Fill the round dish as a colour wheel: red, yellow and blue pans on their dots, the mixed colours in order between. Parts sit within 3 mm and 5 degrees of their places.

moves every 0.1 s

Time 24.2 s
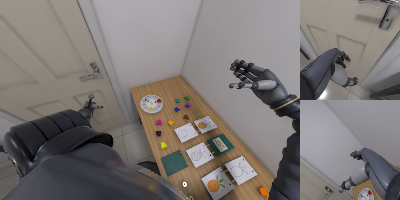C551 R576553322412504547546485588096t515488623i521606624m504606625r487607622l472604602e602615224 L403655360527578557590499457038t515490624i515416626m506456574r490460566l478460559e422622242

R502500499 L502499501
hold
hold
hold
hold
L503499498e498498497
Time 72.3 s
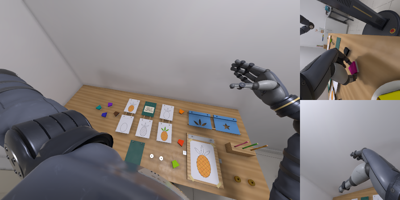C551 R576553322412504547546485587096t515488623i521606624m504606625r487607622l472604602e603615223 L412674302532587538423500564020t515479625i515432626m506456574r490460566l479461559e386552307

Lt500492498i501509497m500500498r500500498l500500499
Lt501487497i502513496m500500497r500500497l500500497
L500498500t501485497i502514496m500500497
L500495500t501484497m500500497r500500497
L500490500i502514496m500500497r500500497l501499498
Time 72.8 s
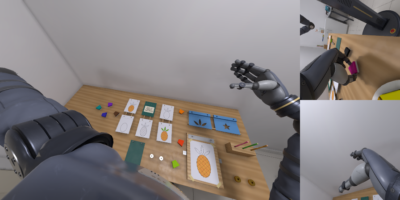C551 R576553322412504547546485587096t515488623i521606624m504606625r487607622l472604602e603615223 L412672302532587538423500564018t515478624i515434625m506456570r490460562l479460556e386551308

L500486500m500500497l501499498
L500485499m500500497r500500497l501499498
L500487499m500500497l500500498
L500492500m500500497r500499497l500500498
L500497500
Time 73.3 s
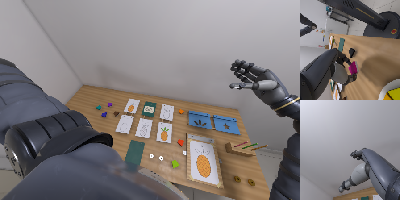C551 R576553322412504547546485587096t515488623i521606624m504606625r487607622l472604602e602615223 L412666302532587538423500564018t515478624i515434625m507456565r490459558l479459553e388545311

Lm500500497r500499498l500499498
hold
hold
L499498501500498500500m500499499r500499499
L497497502500494500500
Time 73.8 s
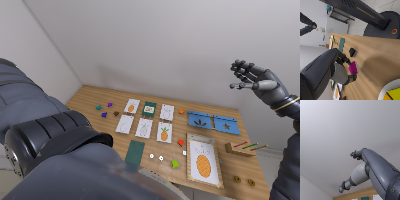C551 R576553322412504547546485588096t515488623i521606624m504606625r487607622l472604602e603615223 L412666302531587538422500563018t515478624i515434625m507456563r490458557l478459551e389545311

L491495505500485500500
L486493508500476500500
L481492512501469500500
L479493514501465500500
L478494514501463500500
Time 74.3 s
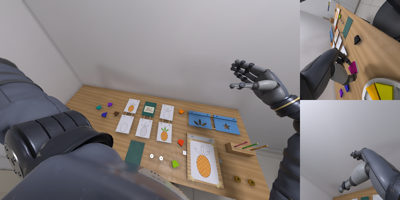C551 R576553322412504547546485588096t515488623i521606624m504606625r487607622l472604602e603615223 L402662308508587549401500516019t515478624i515434625m507455562r490458556l478459551e388544311

L478496514500462500500
L478497515500462500500
L478497516501462500500
L478498517501463501500
L478499517500463501500
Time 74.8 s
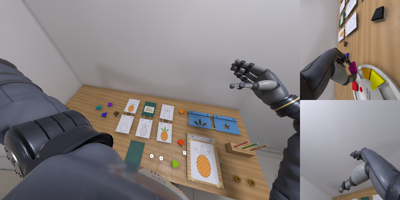C551 R576553322412504547546485587096t515488623i521606624m504606625r487607622l472604602e603615223 L388661317474587543414500449019t515478624i515434625m507455562r490458556l478459551e388544310

L478500518500462500500
L477501518500462500500
L477502519500462500500
L477503519500462500500
L476504520500462501500
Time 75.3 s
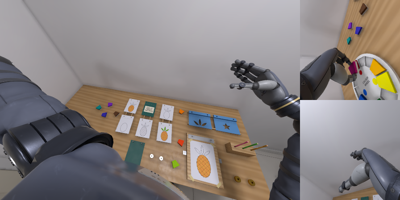C551 R576553322412504547546485587096t515488623i521606624m504606625r487607622l472604602e603615223 L375662325453587516468500405019t515478624i515434625m507455562r490458556l478459551e388542311

L476504520500463501500
L476506519500464501500
L477508519500466501500
L482509515500473500500
L488508510500481500500
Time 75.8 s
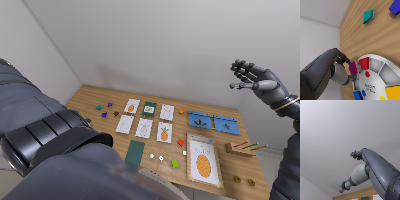C551 R576553322412504547546485587096t515488623i521606624m504606625r487607622l472604602e603615223 L363666332452587487526499403019t515478624i515434625m507455562r490458556l478459551e388544310

L494506505500490500500
L498503502500496500500
hold
hold
L501502500
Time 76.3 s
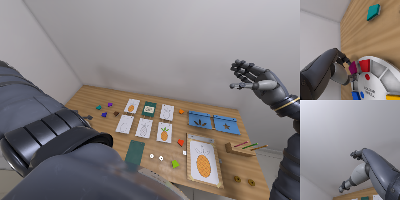C551 R576553322412504547546485587096t515488623i521606624m504606625r487607622l472604602e603615223 L362667333453587484532500405019t515478624i515434625m507455562r490458556l478459551e387546309

L501505499
L501506499
L500506500
L500507500
L500506500
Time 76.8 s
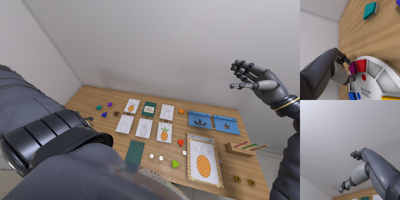C551 R576553322412504547546485588096t515488623i521606624m504606625r487607622l472604602e603615223 L362671333453587484532499405019t515478624i515434625m507455562r490458556l478459551e387549308

L500504500
L500503500
hold
hold
L500500500
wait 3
Lt501492499i501507499
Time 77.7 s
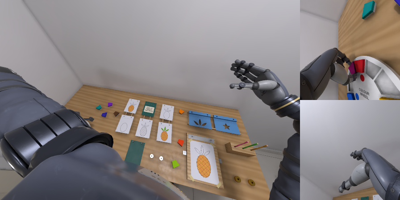C551 R576553322412504547546485587096t515488623i521606624m504606625r487607622l472604602e603615223 L362672333453587484532500405019t515478624i515434625m507455562r490458556l478459551e386551308

Lt501500500i500501500
Lt500502500i500499500
Lt500503500i500498500
L500496500t499503500i500496500
L500492500t499507500i500490500m500501503r500501502l500501501
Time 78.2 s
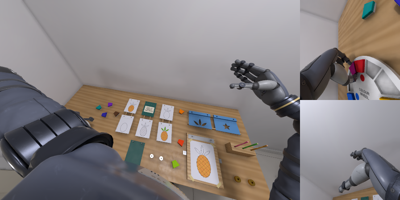C551 R576553322412504547546485588096t515488623i521606624m504606625r487607622l472604602e603615223 L362672333453587484532500405024t516482625i515431626m507455562r490458556l478459551e386550308

L501488499t500509500i500486500m500501507r500501504l500501504
L503486499500501500500t500507500m500501509l500501503
L512486501500502500500r500501506l501501505
L523487503500503500500t500501500m500500505l501501504
L540490505500505501500r500501505l501501504
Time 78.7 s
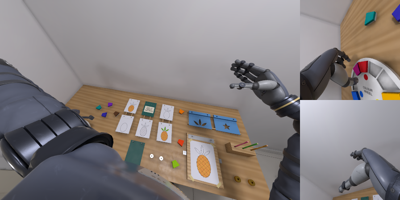C551 R576553322412504547546485587096t515488623i521606624m504606625r487607622l472604602e603615223 L367665334453587485529500404038t515490625i515417626m507457572r490460563l479461557e388543310

L553493506500507501500r500500502l500500502
L561494506500508501500r500500502l500500502
L562494507500508501500l500500501
L562494507500509501500
L562495507500509502500
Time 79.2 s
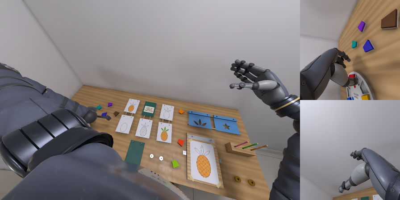C551 R576553322412504547546485587096t515488623i521606624m504606625r487607622l472604602e602615223 L398661338449586492515500401038t515490625i515417626m507457574r490460566l479461560e387549309

L563495506500509502500
L563495506500508501500
L562496507500508501500
L562497507500509501500
L562497507500509501500
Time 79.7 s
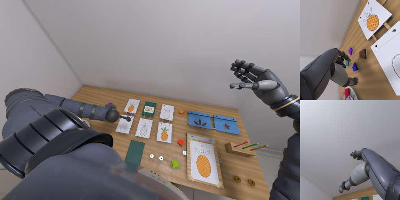C551 R576553322412504547546485587096t515488623i521606624m504606625r487607622l472604602e603615223 L428659342446584499501500400038t515490625i515417626m507457574r490460566l479461560e389575306

L562498507500509501500
L563499506500509501500
L563499506500509502500
L562500507501508502500
L562501506501508501500
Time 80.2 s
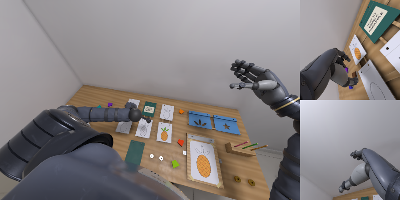C551 R576553322412504547546485587096t515488623i521606624m504606625r487607622l472604602e603615223 L465658346444582509484500401038t515490625i515417626m507457574r490460566l479461560e409602308

L562501506500509501500e550527512
L562502507500509501500e551521513
L562503507501509501500e552518510
L562503506501509500500e552514508
L562504506501508500500
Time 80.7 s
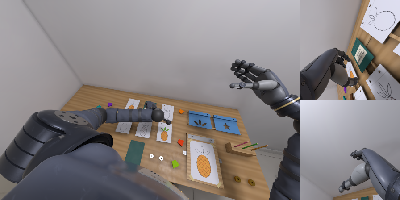C551 R576553322412504547546485587096t515488623i521606624m504606625r487607622l472604602e603614223 L499658350444581519468500405038t515490625i515417626m507457574r490460566l479461560e437614314

L562504506500508501500
L562505506500509501500
L562505507501509500500
L562506507501509500500
L561507506501509500500e553492499
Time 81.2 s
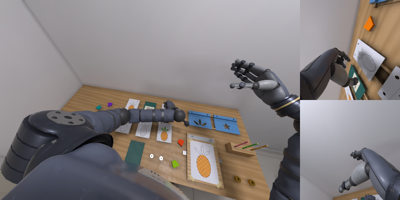C551 R576552322412504547546485587096t515488623i521606624m504606625r487607622l472604602e603614224 L533661355446579528454500411038t515490625i515417626m507457574r490460566l479461560e467615314

L561509506501509501500
L560511506501508500500
L555512505500508500500
L546512504500507500500e546479492
L529510503500505499500e532482497
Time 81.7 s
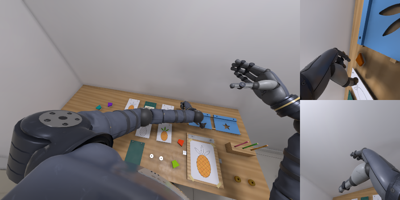C551 R576552322412504547546485587096t515488623i521606624m504606625r487607622l472604602e602614224 L563666358449578537441499419038t515490625i515417626m507457574r490460566l479461560e495607310

L514506503e516489499
L504504501500501499500
hold
hold
L500500500
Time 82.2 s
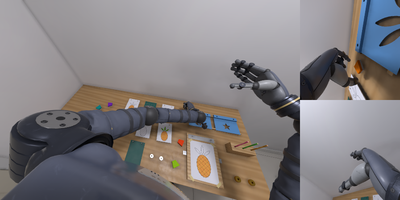C551 R576553322412504547546485587096t515488623i521606624m504606625r487607622l472604602e603615224 L567668359450578538439500420038t515490625i515417626m507457574r490460566l479461560e500604310

L500501500t500497500i500504500
L500507500t500496500e504498499
L500512500t500496500i500504500e507496499
L500511500t500496500i500505500e507496498
L500508500t500496500i500505500e505497498
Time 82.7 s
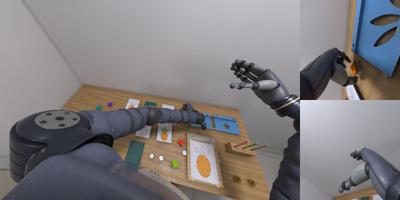C551 R576553322412504547546485587096t515488623i521606624m504606625r487607622l472604602e602615223 L567672359450578538439500420031t515485625i515423626m507457574r490460566l479461560e502603309

L499505499i500506500e504498500
L500503499t500496500i500506500e503498501
L500501500t500496500i500506500
Lt500496500i500506500
Lt500495500i500506500
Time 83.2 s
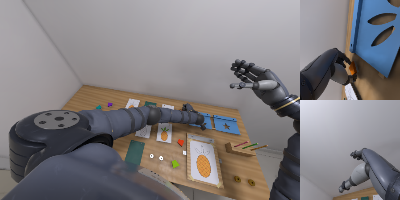C551 R576553322412504547546485587096t515488623i521606624m504606625r487607622l472604602e602615223 L567673359450578538439500420021t515480625i515431626m507457574r490460566l479461560e503602309

L500500500t500495500i500506500
Lt500497499i500504499
Lt500492498i501509497m500500499r500500498l500500499
Lt501487497i502514496m500500497r500500497l501500497
Lt501484497i502514496
L500497500i502514496m500500497r500500497l501500497
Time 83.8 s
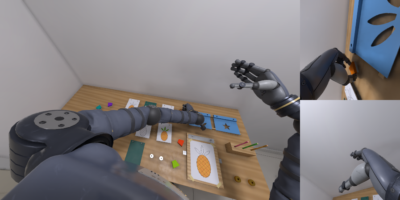C551 R576553322412504547546485587096t515488623i521606624m504606625r487607622l472604602e602615223 L567674359450578538439500420019t515479624i515434625m507456571r490460564l479461557e503602309

L500494500m500500497r500500497l500500497
L500490500m500500497
L499487500m500500497r500500497l500500498
L499485501m500500497r500500497l500499498
L500486500
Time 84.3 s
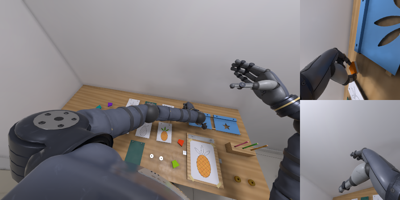C551 R576553322412504547546485588096t515488623i521606624m504606625r487607622l472604602e603615223 L567668359450578538439500420018t515479624i515434625m507456567r491460559l479460554e500601312

L500492500m500500497r499499498l500499498
hold
hold
Lm500499498r500499499l500499499
L500499499
L498498499
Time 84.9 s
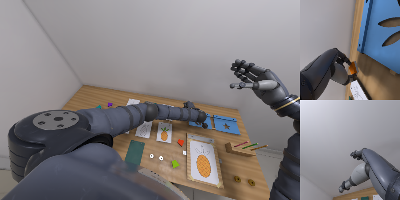C551 R576553322412504547546485588096t515488623i521606624m504606625r487607622l472604602e602615223 L567666359450578538439500420019t515479624i515434625m507455563r490459557l478459551e500601313

L494498499r500499499e493498508
L483496497500501500500e479501516
L467492494500503500500e459505524
L451491490500505500500e443507527
L440490488500505501500
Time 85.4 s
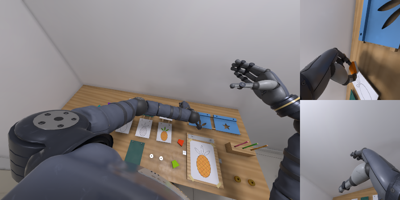C551 R576553322412504547546485588096t515488623i521606624m504606625r487607622l472604602e602614223 L554663356452578541436501423019t515478624i515434625m507455563r490458556l478459551e483602323

L435491487499505501500
L435491486500506501500
L435493486500506501500e433492511
L435494486500506500500e435487507
L435495487499506500500e435484502
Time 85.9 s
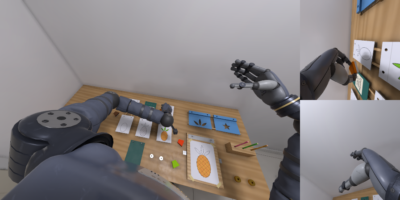C551 R576553322412504547546485588096t515488623i521606624m504606625r487607622l472604602e602615223 L520659349457578546428501431019t515478624i515434625m507455563r490458556l478459551e447600330

L435495487500506501500e436481497
L435496486500506501500e437477493
L436497486500505501500e438472489
L436498487500505501500e440468484
L436499487500506500500e443463480
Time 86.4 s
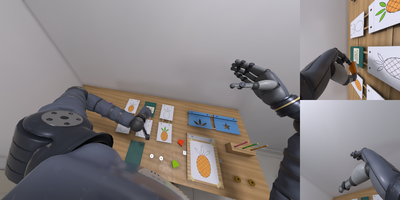C551 R576553322412504547546485588096t515488623i521606624m504606625r487607622l472604602e603615223 L485657341462578550421500439019t515478624i515434625m507455563r490458556l478459551e413586325

L435500486500506500500e446458477
L435501486500506500500
L436502487500506501500
L436503487500506501500
L435504487500506500500
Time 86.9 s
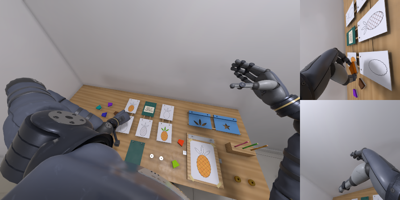C551 R576552322412504547546485588096t515488623i521606624m504606625r487607622l472604602e603615224 L451657334468578554414500449019t515478624i515434625m507455563r490458556l478459551e389563311

L435505487499506500500
L436505487499506501500
L436506487500506501500
L436507487500506500500
L436507487500506500500
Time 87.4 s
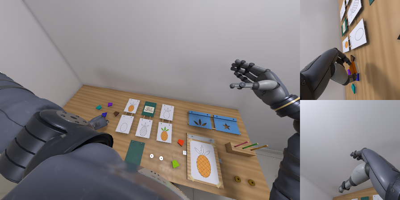C551 R576553322412504547546485588096t515488623i521606624m504606625r487607622l472604602e603615224 L417660327474578557409499459019t515478624i515434625m507455563r490458556l478459551e384546303

L437508487500506500500
L439511488500505500500
L448511489500505500500
L461510492500504500500
L476508495
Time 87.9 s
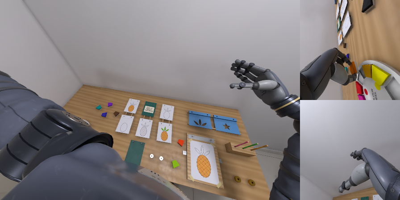C551 R576553322412504547546485588096t515488623i521606624m504606625r487607622l472604602e603615223 L388666321480578559405500468019t515478624i515434625m507455563r490458556l478459551e384550304

L490505498
L498502500
L501501500
hold
hold
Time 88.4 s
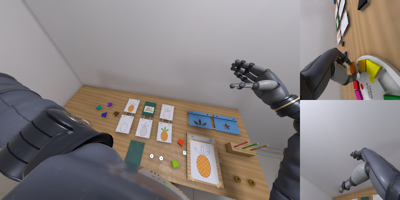C551 R576553322412504547546485587096t515488623i521606624m504606625r487607622l472604602e603615223 L385667320480578559405499468019t515478624i515434625m507455563r490458556l478459551e384553304

hold
L500502501500501500500
L500504502
L500506501
L500507500501500500500
L500507500
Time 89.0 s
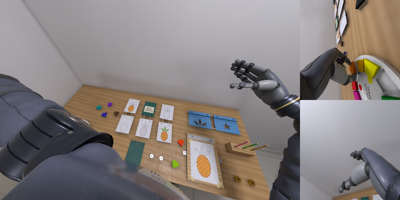C551 R576553322412504547546485588096t515488623i521606624m504606625r487607622l472604602e603615223 L385670320480578560405499469019t515478624i515434625m507455563r490458556l478459551e385556305

L500506500
L500505500
L501504499
hold
hold
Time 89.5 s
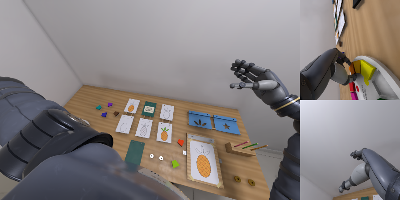C551 R576553322412504547546485587096t515488623i521606624m504606625r487607622l472604602e603615224 L385672320480577560405500469019t515479624i515434625m507455563r490458556l478459551e385558305

hold
L500500500
Lt500488498i501511498r500499500
Lt500496499i500504499
Lt500501500i500499500r500501500
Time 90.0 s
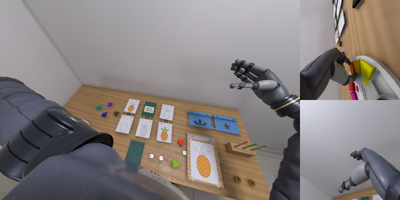C551 R576553322412504547546485587096t515488623i521606624m504606625r487607622l472604602e603615224 L385672320480577560405500469020t515479624i515433626m507455563r490457556l478459551e385558305

Lt500502500i500498500r500501500
L500499500t500503500i500497500
L500496500t500504500i500496500
L500492500t500505500i500493500m500501505r500500503l500500503
L501488500t500501500m500502507r500501504l500501503
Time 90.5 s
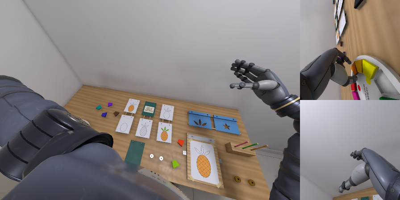C551 R576553322412504547546485587096t515488623i521606624m504606625r487607622l472604602e603615223 L385670320480577560405499469028t515484624i515426626m507456565r490459558l478459552e385557305

L503486499m499501509r500501507l501502506
L512485498500502500500m499500506
L524487497500504500500m500499504r500500504l500500503
L539490495500506500500l500500502
L553491493500508500500m500500502r500500502l500500502
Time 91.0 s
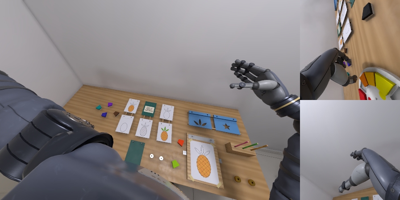C551 R576553322412504547546485587096t515488623i521606624m504606625r487607622l472604602e603615224 L395664319483577561403499474028t515483624i515424626m506456573r490459564l478460558e384548304

L560491491500509499500
L562492491500510499500e498496496
L563493491500510500500
L563493491500509500500
L563494490499509499500
